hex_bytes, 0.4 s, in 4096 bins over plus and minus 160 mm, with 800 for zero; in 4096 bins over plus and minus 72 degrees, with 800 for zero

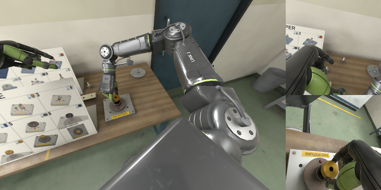R -151 413 318, 4 100 0, -18 0 -98, 21, tips 14 22 124, 15 70 125, 7 45 63, -10 43 56, -22 42 51. L -325 186 303, 57 68 46, 63 0 -78, 40, tips 15 -9 124, 15 -85 125, 6 -43 74, -10 -40 66, -22 -39 59. Base. Head -39 51. Camera 1421, 0 78 63, 100 0 0

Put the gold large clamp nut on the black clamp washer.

8077FF83D800800800F0480080080080080080080080080080080080080080080080080080080080080095A800800800800800800800800800800800800800800800800800800800800
